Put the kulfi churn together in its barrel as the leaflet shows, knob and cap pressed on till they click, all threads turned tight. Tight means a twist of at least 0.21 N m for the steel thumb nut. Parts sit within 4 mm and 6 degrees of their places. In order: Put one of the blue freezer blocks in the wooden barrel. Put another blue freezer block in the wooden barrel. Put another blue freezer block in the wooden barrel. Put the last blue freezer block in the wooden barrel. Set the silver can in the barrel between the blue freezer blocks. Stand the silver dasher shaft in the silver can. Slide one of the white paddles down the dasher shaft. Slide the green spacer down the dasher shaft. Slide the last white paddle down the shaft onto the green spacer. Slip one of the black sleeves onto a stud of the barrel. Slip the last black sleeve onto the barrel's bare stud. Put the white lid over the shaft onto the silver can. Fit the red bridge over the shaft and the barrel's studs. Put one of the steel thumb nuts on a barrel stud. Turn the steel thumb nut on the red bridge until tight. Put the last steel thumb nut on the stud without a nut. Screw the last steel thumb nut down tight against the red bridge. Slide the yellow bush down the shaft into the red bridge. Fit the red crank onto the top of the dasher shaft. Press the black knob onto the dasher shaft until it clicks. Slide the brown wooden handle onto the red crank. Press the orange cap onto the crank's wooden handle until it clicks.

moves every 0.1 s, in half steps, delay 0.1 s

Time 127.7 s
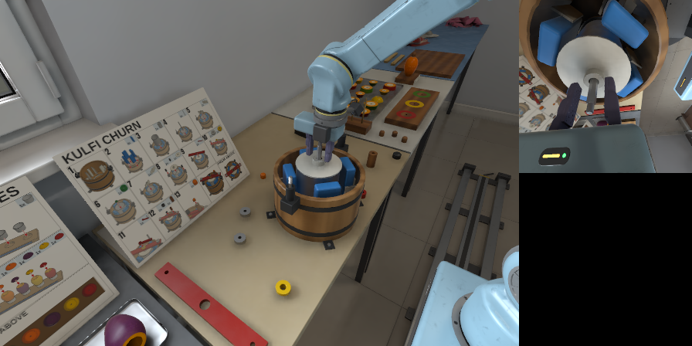C538 R530593388500600500578500437037e581496346

R500444500
R494438497500502500500
R479446484500508500500
R461460470500516500518
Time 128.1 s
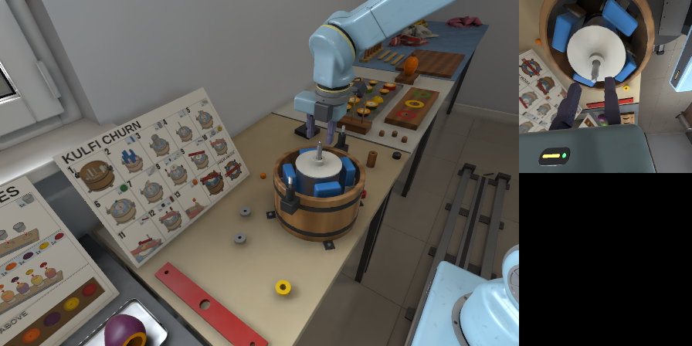C538 R529581388500600501577501436037e583493339

R439478454500528500500e481498492
R423492443500538500500
R418512436500542500500
R421528432500542500500
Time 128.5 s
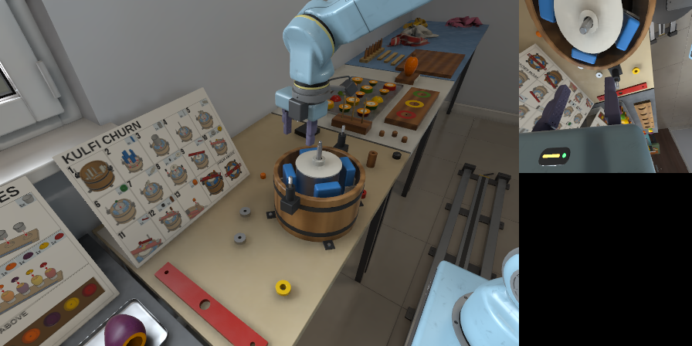C538 R515577377500600501560501420055e579492336

R427540433500542500500
R429548434500544500500
R431552436500544502500
R434554437500544502500
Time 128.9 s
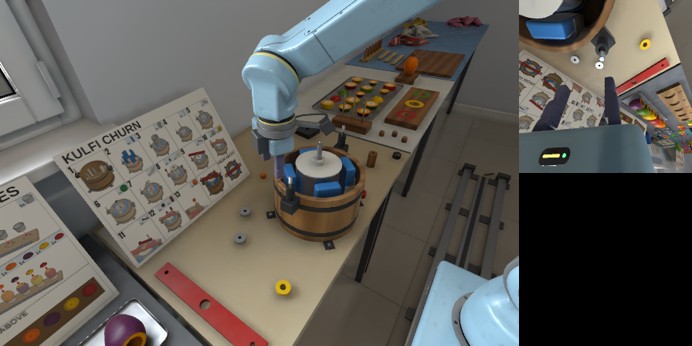C538 R499586362500600501532501405055e567495338

R436558437500544500500
R434560437500544500500
R436558437500542502500
R438560438500542502500
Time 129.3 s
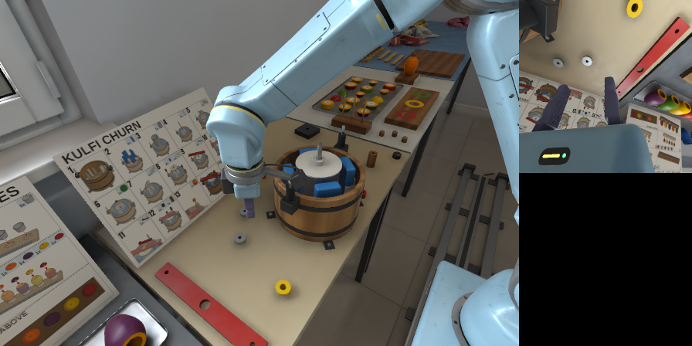C538 R484599349500600500499500400055e552500338

R438560440500544500500
R436560439500544500500
R438562440500542500500
R438562440500542500500
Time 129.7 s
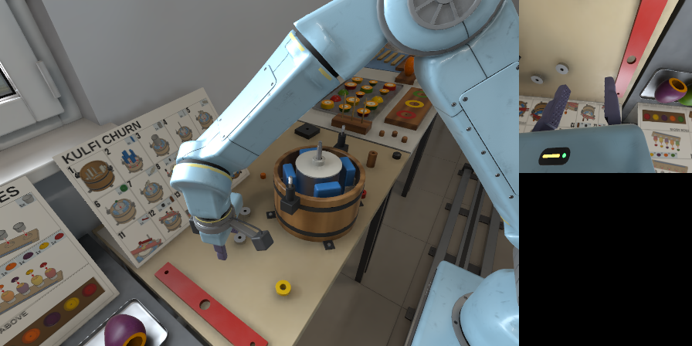C538 R471612335500600500467500405055e536508334

R441560444500542502500
R448554452500536502500
R462540464500526500500
R474526477500516500500
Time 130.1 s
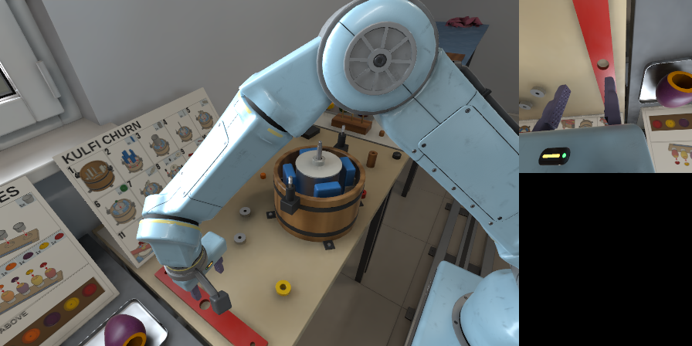C538 R458625324500600500442500419055e521519326

R488512488
hold
hold
hold
hold
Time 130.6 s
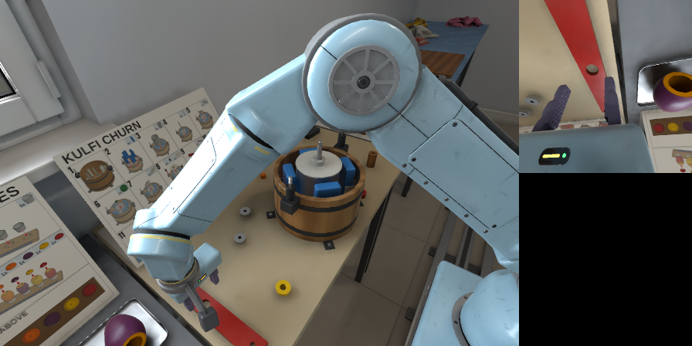C538 R456627321500600500438500422055e517522324

R500518502
R500536502
R500544500
R500538500e486524510
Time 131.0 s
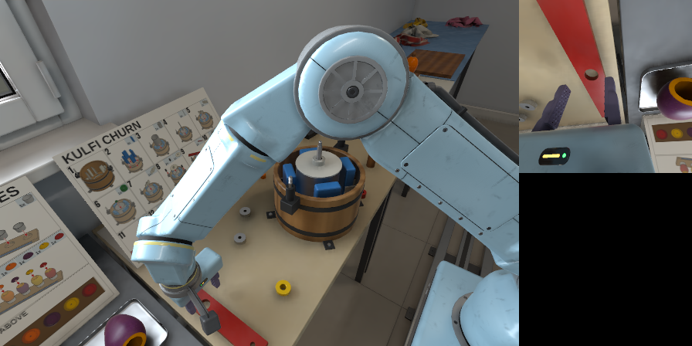C538 R456632322500600500438500421055e516524324

R502528502
R503520505
hold
hold
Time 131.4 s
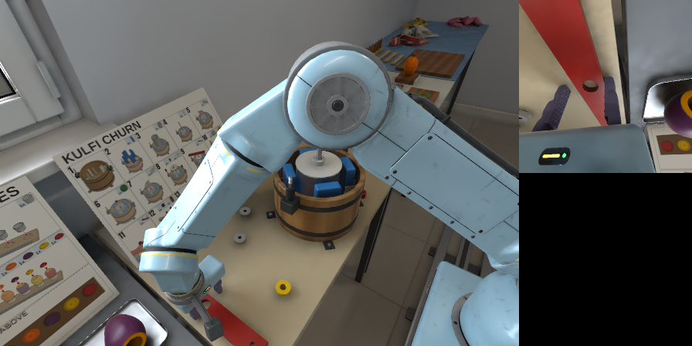C538 R457638322500600500438500421055e513528326

hold
R500500500500500500460
R500500500500500500460
R500500500500500500460
R500500500500500500460
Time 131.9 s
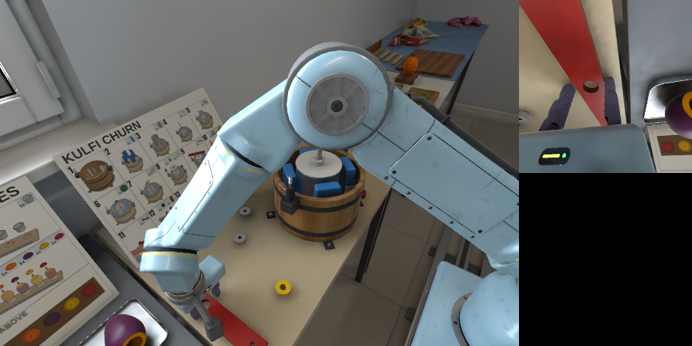C538 R457638322500600500438500421041e513528326

R500500500500500500490
R500500500500500500490
R500500500500500500490
hold
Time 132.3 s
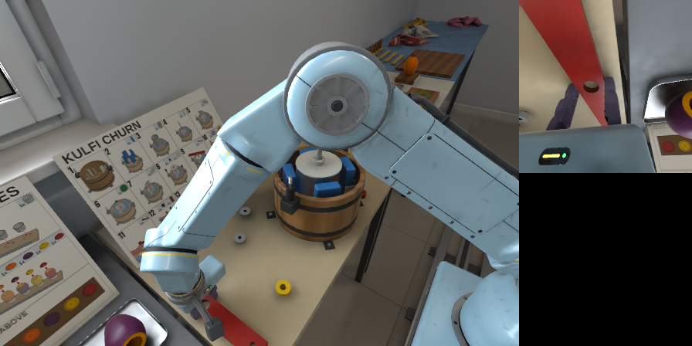C538 R457638322500600500438500421039e513528326

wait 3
R503480505500504500500
R512458510500510500500
R528434524500522500500
R540420536500534500500
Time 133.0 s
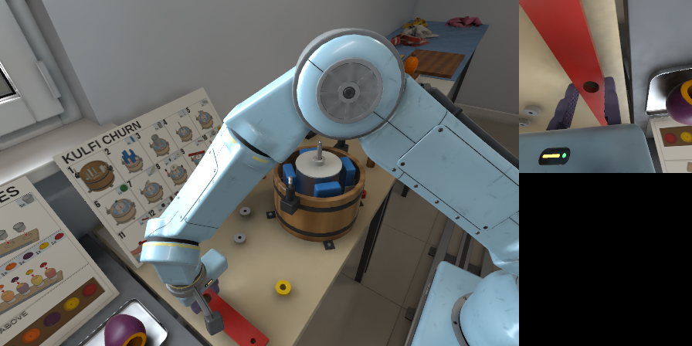C538 R459632324500600500434500425039e516525326

R547414541500538500500
R549414542500540498500
R549414542500540498500
R549414544500540500500
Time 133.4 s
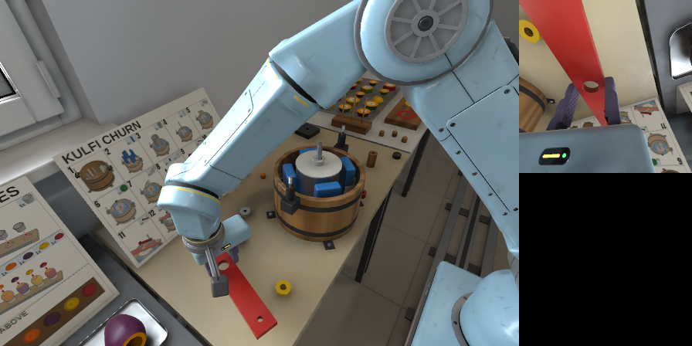C538 R469614333500600500415500448039e529511326

R551416544500540500500
R550416546500540500500
R552420546500540500500
R556424551500540498500
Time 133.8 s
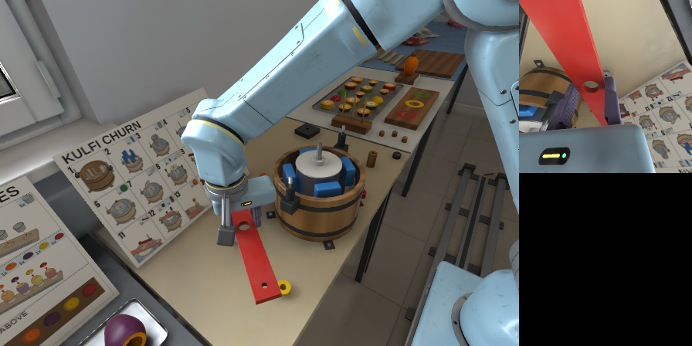C538 R480596342499600500403499476039e544501324

R559430554500540498500
R563434556500540500500
R568444562500540500500
R571456564500540500500
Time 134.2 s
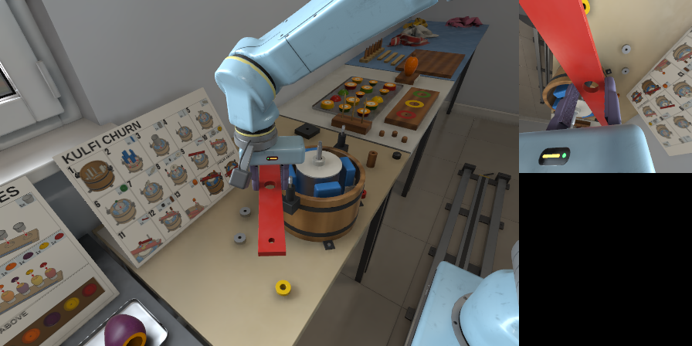C538 R493581354499600500400499506039e558494322

R575470569500540498500
R576482571500540498500
R578494572500540500500
R579500570500540500500
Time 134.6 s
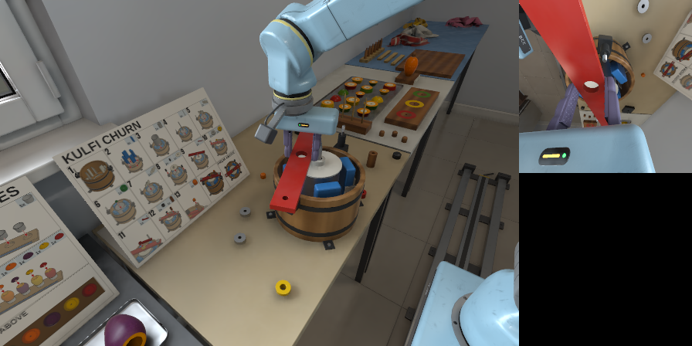C538 R509576370499600500407499536039e567491322

R573502567500538500500
R566506559500534500500
R549508542500522498500
R530506526500512498500
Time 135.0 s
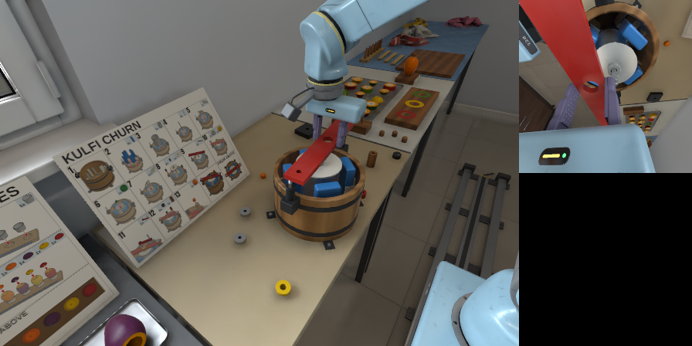C538 R525577383499600500420499560039e571490324

R514502513500506500500
hold
R500498500
hold
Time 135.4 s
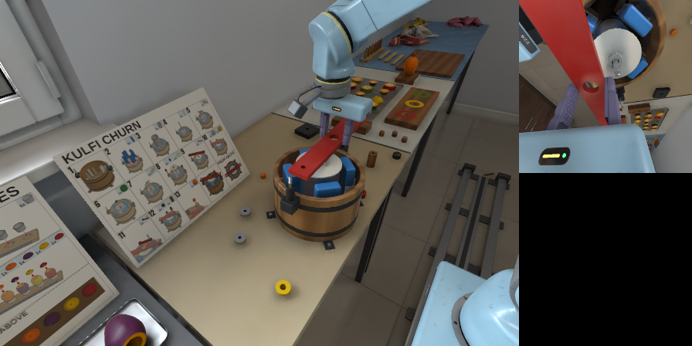C538 R528578385499600500422499563039e571491326

hold
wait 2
R493504513
R485510526
R479516537498500500500
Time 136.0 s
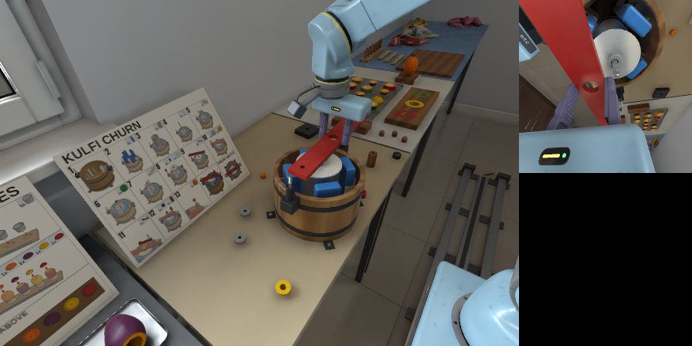C538 R527578386499600501422499563039e570491327

R481516537
R487522526
R493528513
R497524504
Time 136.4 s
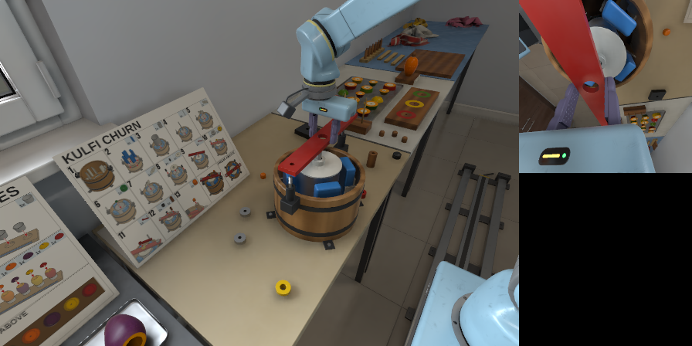C538 R523582394499600500422500563039e565494333

R500520502
R500514498
R500512498
hold
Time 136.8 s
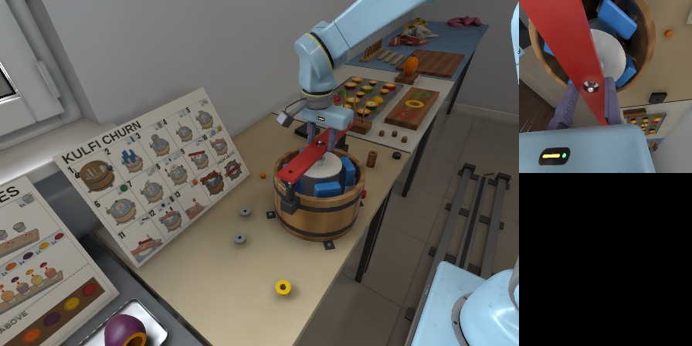C538 R523587394499600500422499563039e563496335

hold
hold
R500506500
R500516500e500502512
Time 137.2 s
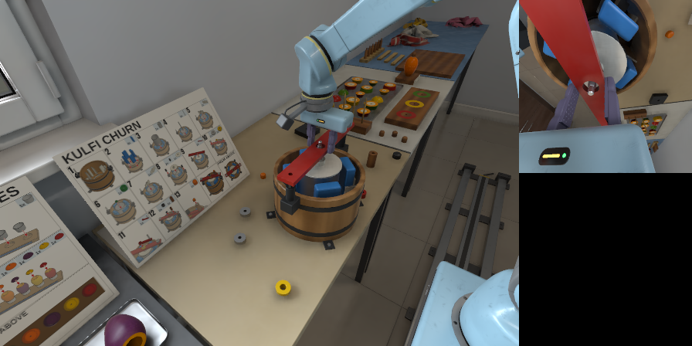C538 R523588394499600500422499563039e563496336

R500522500
R500518500
R500514498
R500510500
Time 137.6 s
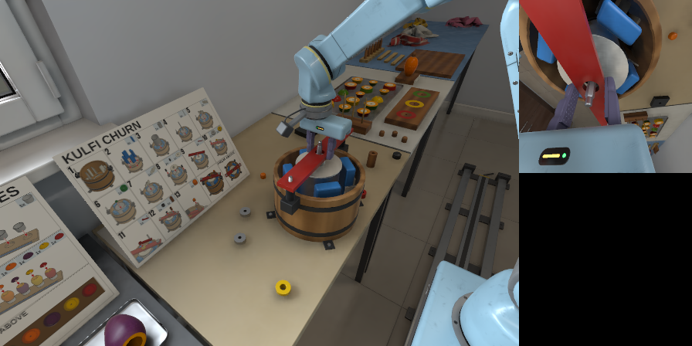C538 R523593394499600500422499563039e562496338

hold
R500500500
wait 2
R500502500500500500510
R500502500500500500508
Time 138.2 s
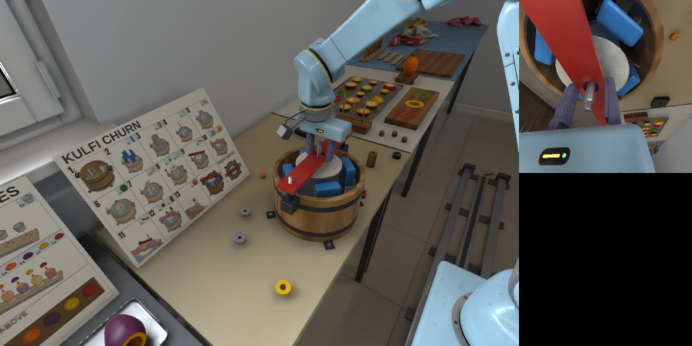C538 R523594394499600500422499563039e561497338

hold
hold
hold
hold
R498482502
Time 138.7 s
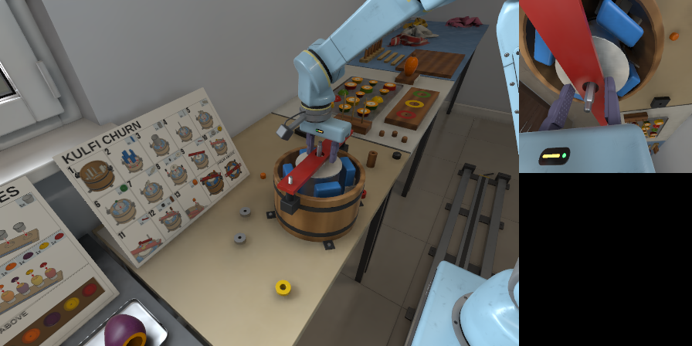C538 R523594394499600500422499563047e561497338

R495464503
R498452502
R496446501
R486446501500496500500
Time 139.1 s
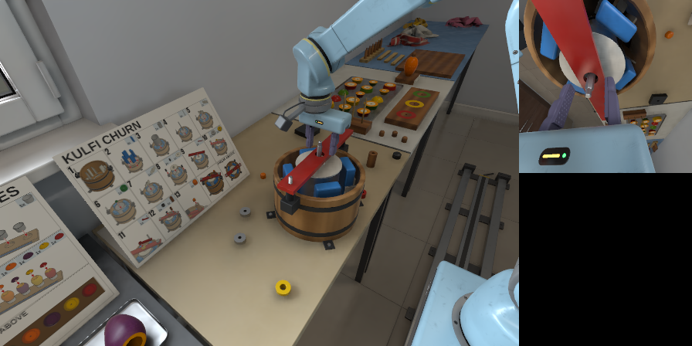C538 R522588395499600500422499563047e563496336

R469456502500490500497
R438478507500470500500
R409500509500448500500
R399524510500438500500
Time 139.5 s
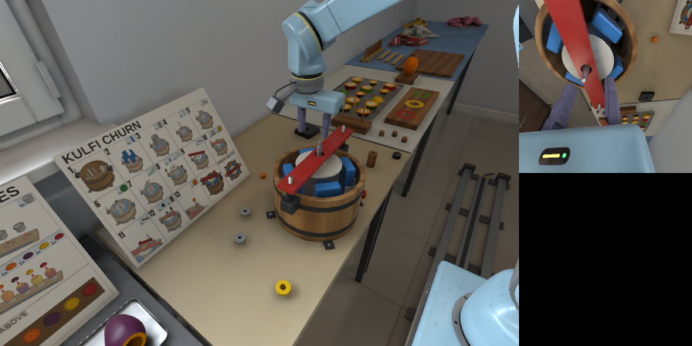C538 R515578395499600500415499553045e562496336

R401540506500434500500
R410560502500432500500
R417576497500432500500
R428584493500434502500
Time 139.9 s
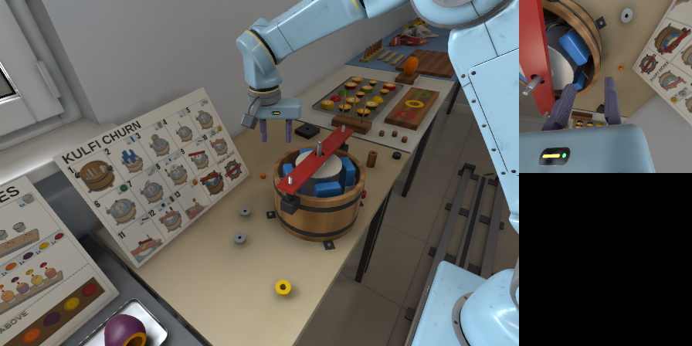C538 R494587397500600499400500507044e549505345

R437592490500432502500
R446596486502434502500
R453598479502434502500
R469594468502436500500
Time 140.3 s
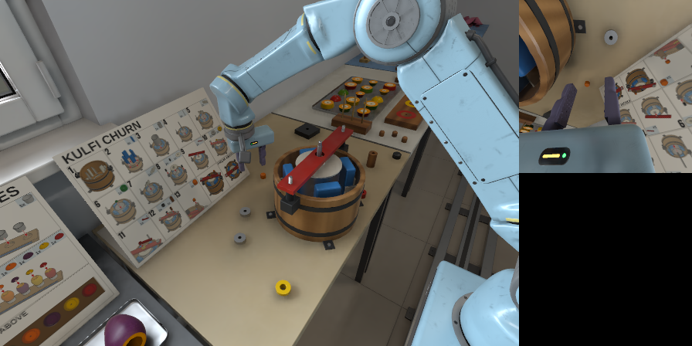C538 R479606394500600499409500458045e538517353

R484588465500442500500
R498564467500458502500
R506538477502476502500
R505516487
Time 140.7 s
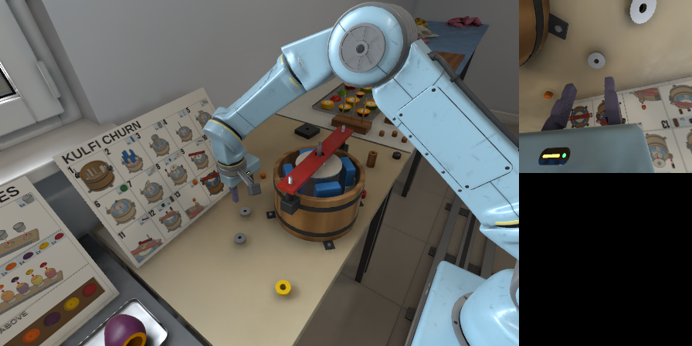C538 R475624388500600499434500425044e533525357

R501506494500498500500
hold
hold
hold
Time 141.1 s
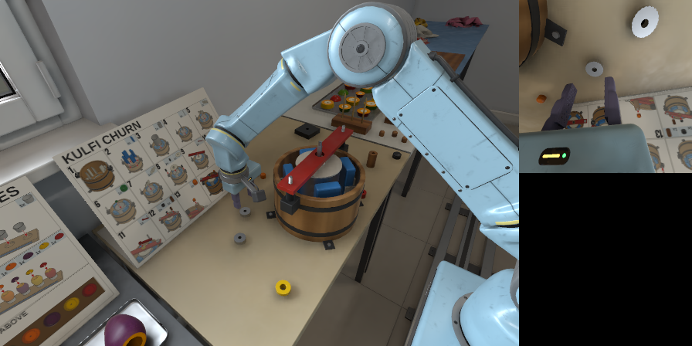C538 R476626386500600500438500422044e533525356

R502518500e498512510
R502538500e493522515
R502548500
R500542500
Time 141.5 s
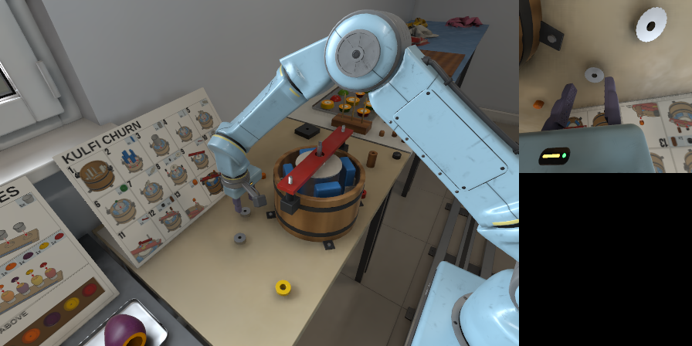C538 R476632386500600500438500422044e532527358

R502530502
R503522505
hold
hold
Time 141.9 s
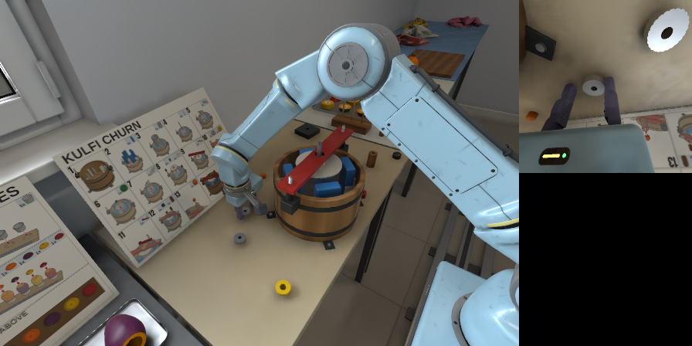C538 R476638386500600500438500422044e530531360

R500500500500500500460
R500500500500500500460
R500500500500500500460
R500500500500500500468
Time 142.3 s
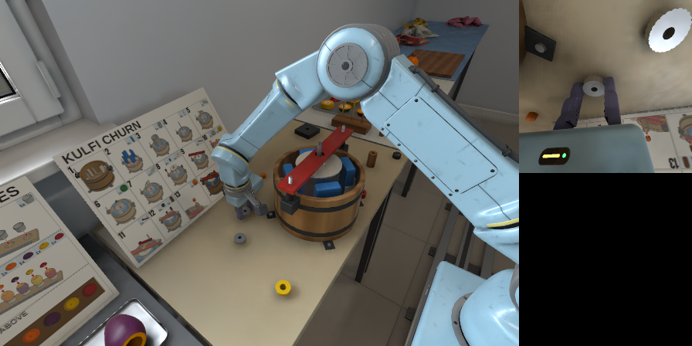C538 R476638386500600500438500422029e530531360

hold
hold
hold
hold
R500480500500492500500
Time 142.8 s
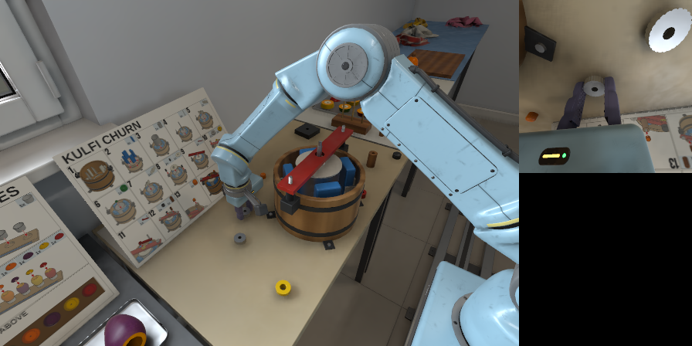C538 R476638386500600500438500422028e530531360

R498456502500482500500
R495430503500460500500
R493416505500438500500
R497406504500426500500
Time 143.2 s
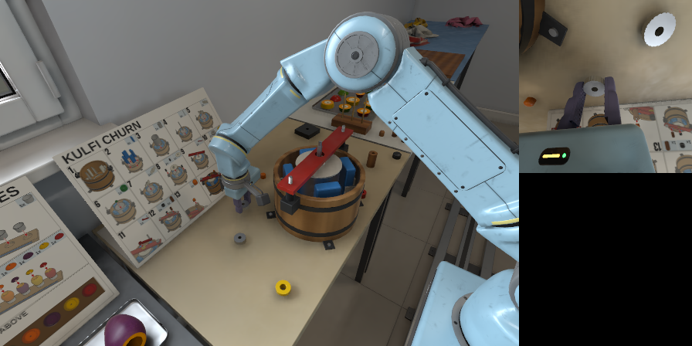C538 R476629387500600500451500413028e533527359

R505408497500426500500
R519414487500426500500
R533418476500424500500
R545428468500426500500
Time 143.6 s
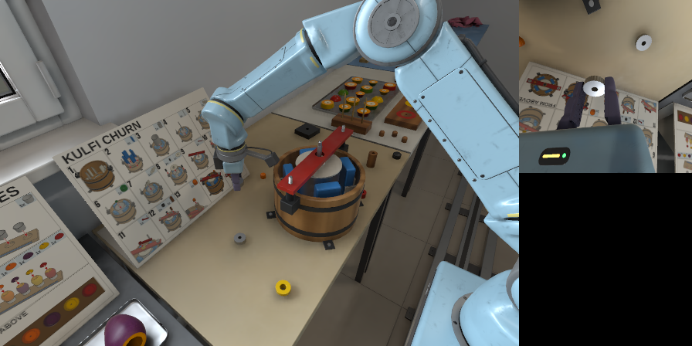C538 R477609386500600500505500400028e542518358

R552436463500426500500
R559442458500424500500
R563446457500426500500
R565448457498426500500
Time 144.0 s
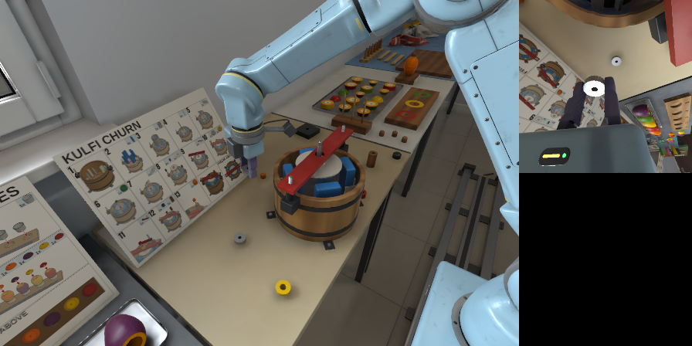C538 R488595378500600500558500419028e556506353

R567450460498426498500e571458467
R566456463500430498500
R565462469500436500500
R548472481498454500500
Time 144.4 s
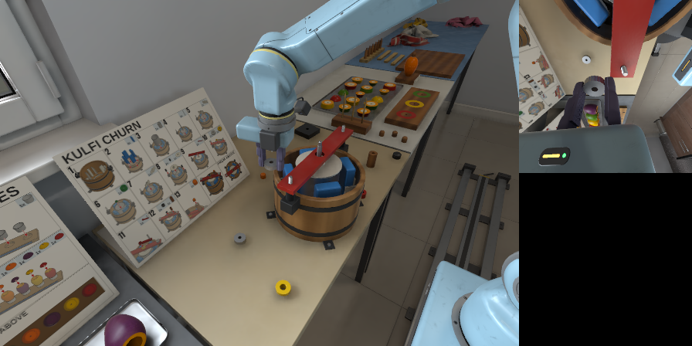C538 R503584369500600501592500462028e571497344

R532482490498474500500
R517494497498488500500
R506498499
hold
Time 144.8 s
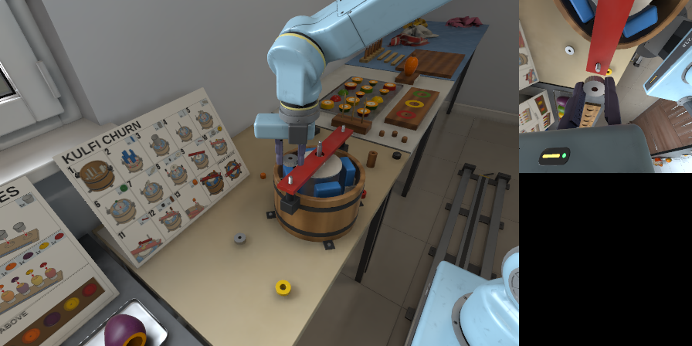C538 R511580366500600500599500485028e578493338

hold
hold
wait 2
R500514500
R500528498
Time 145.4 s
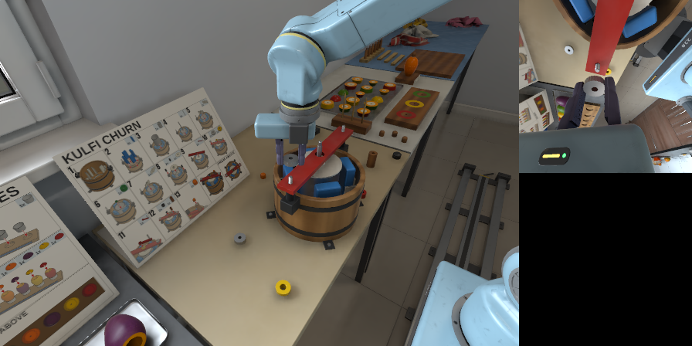C538 R510580366500600500599500485028e578493338

R500530498
R500524498
R500520500
R500518500500502500500
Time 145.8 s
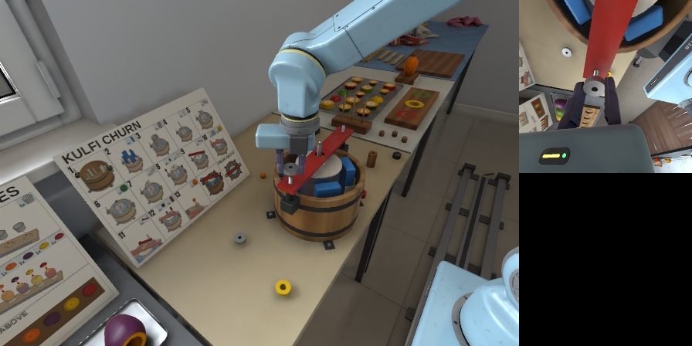C538 R511586366500600500599500485028e577494341

R500516500
R500516500
R500514500
R500512500
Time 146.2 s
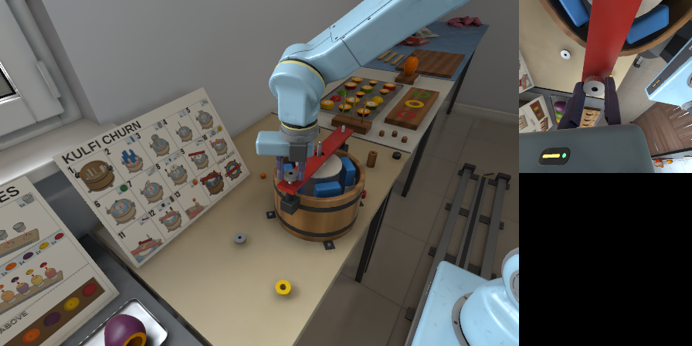C538 R510589366500600500599500484028e576495343

hold
hold
R500502498500522500500
R499502496500548500500
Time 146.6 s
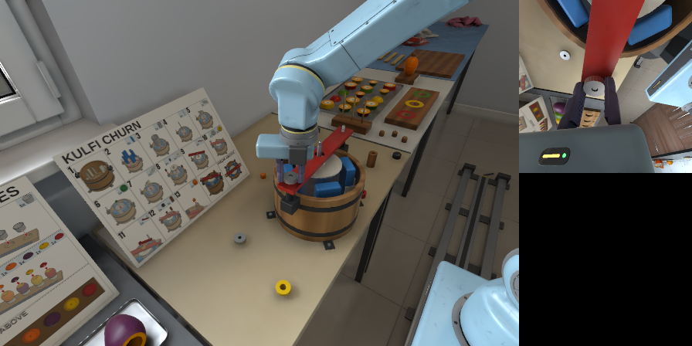C538 R510590366500600500599500484028e575495344

R497502493500574500500
R496502491500594500500
R491502492500602500500
R491502494500604500500
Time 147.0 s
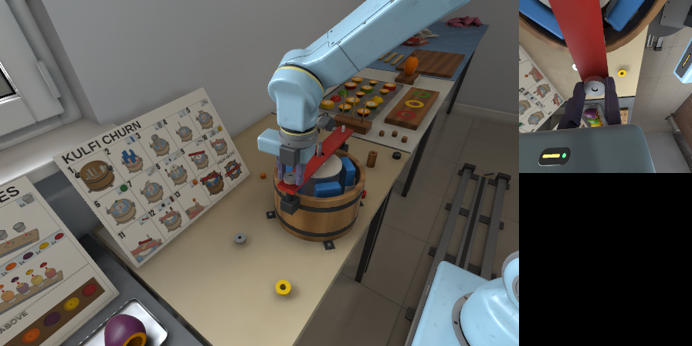C538 R510590364500600500578500438028e573494339

R489502496500604500500
R488502498500604500500
R488502500500604500500
R487502504500604498500
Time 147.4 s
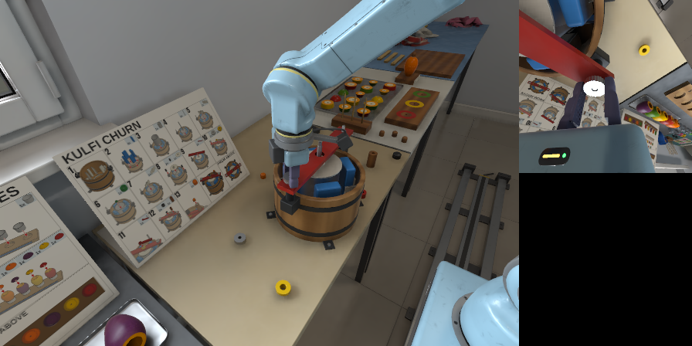C538 R507590363500600500512500401028e569494335

R489502506500606498500
R490502508500608500500e484504497
R490502510500610500500
R493502513500608498500
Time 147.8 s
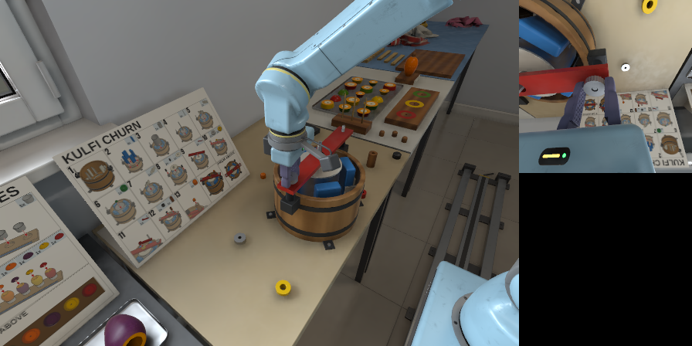C538 R505590363500600500438499422028e566494333

R495502513500608498500
R497502516500610500500
R501502514500610498500
R503502515500610498500
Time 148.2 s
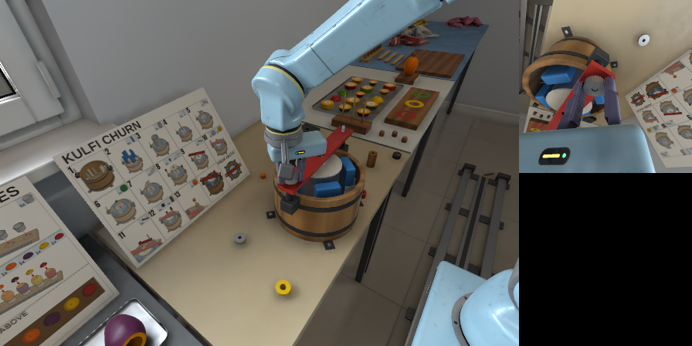C538 R503590366499600500400499492028e562494331

R506502513500608500500
R508502512500608498500
R510504510498608498500
R513502508500608500500
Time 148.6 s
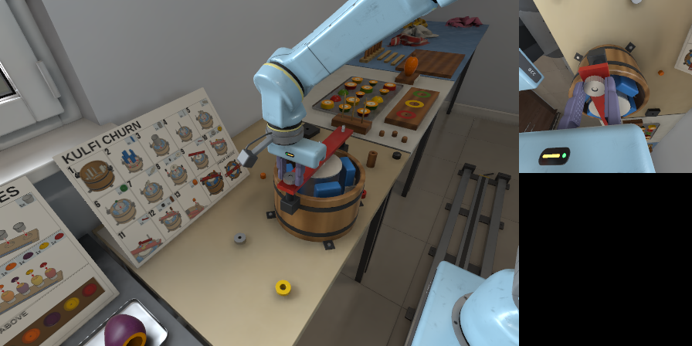C538 R504590369500600500426500568028e560494329

R513504507500608500500
R514504503500608500500
R514504501500608500500e500498490
R514504499498608500500
